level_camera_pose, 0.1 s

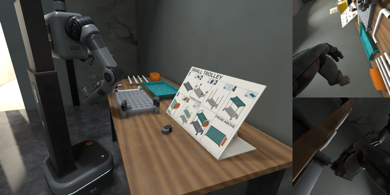R -236 329 1171, 98 -9 18, -19 -9 98, 25, tips 19 23 123, 25 59 125, 6 70 124, -14 43 56. L -311 168 1461, 86 31 40, -49 28 82, 61, tips 17 -8 123, 27 -85 125, 6 -86 125, -13 -40 66. Base. Camera 413, 0 35 94, 100 0 0
R441582543598491518481491598025t500500500i500500500m500500500r500500500 L422542615586531540451528582061t500500500i500500500m500500500r500500500 B500500500

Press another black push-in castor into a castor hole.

R441583543598491518481491598009t502527492i499489496m500483494r500500501 L422542615586531540451528582062i500501500
